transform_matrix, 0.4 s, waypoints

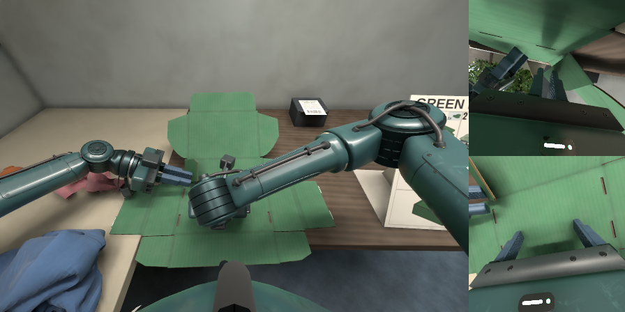R 391 32 18, 51 0 -86, 1 -100 0, 100. L 460 126 49, 3 -91 -41, 100 3 1, 15. Base. Head 0 42. Camera 111 0 443, 75 0 -67, 0 -100 0
right matrix: 0.858 0.007 0.513 0.391 0.006 -1.000 0.004 0.032 0.513 0.000 -0.858 0.018; gripper: 0.100
left matrix: -0.004 0.999 0.034 0.460 0.408 0.032 -0.912 0.126 -0.913 0.010 -0.408 0.049; gripper: 0.015
base: 0.000 0.000 0.000
head: 0.000 0.733

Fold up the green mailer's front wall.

right matrix: 0.866 -0.001 0.500 0.393 -0.001 -1.000 0.000 0.031 0.500 0.000 -0.866 0.005
left matrix: -0.005 0.999 0.032 0.448 0.407 0.031 -0.913 0.146 -0.913 0.009 -0.407 0.059
head: 0.002 0.731
